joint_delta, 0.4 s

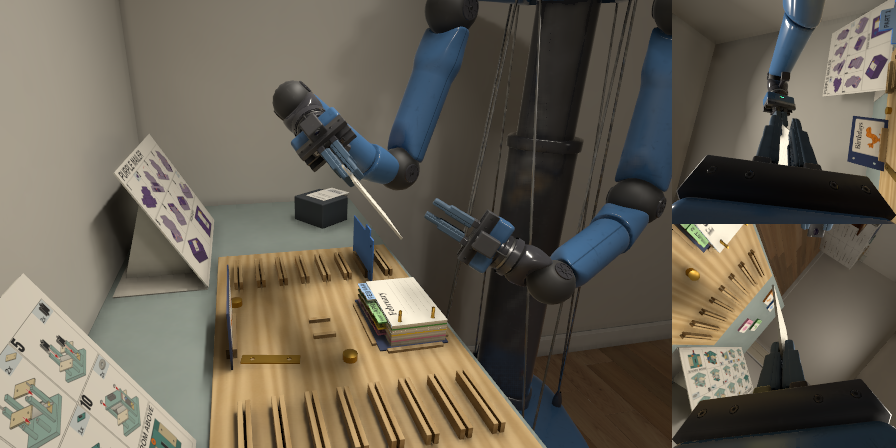R joints 26 15 113 68 -101 -9, 544 -216 304, 46 79 -40, -47 60 64, 6. L joints -22 -1 83 123 -67 -37, 426 -109 226, 14 -88 45, 31 -39 -87, 16. Torso joints 707. Base. Camera 1171 103 489, -82 -45 -36, -49 87 1

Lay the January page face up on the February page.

R552460584622460654494 L497568479515467490500 B500500500
